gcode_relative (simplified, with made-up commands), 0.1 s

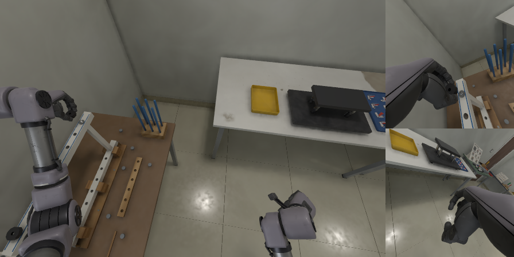R 262 -379 205, 0 0 -100, 42 -91 0, 17, tips 15 24 109, 23 69 110, 5 44 74, -11 40 66, -27 37 60. L 634 398 410, 0 0 -100, -100 0 0, 24, tips 15 -26 124, 22 -65 125, 5 -66 125, -12 -43 56, -28 -40 51. Base. Head -6 60. Camera 226 -7 923, 50 -6 -87, -11 -99 0

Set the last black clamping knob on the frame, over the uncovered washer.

T1 G91 G1 X0.0 Y0.0 Z0.0 A0.0 B0.0 C0.0 S17.2
T2 G91 G1 X0.9 Y-0.6 Z-5.6 A0.0 B0.0 C0.0 S9.4
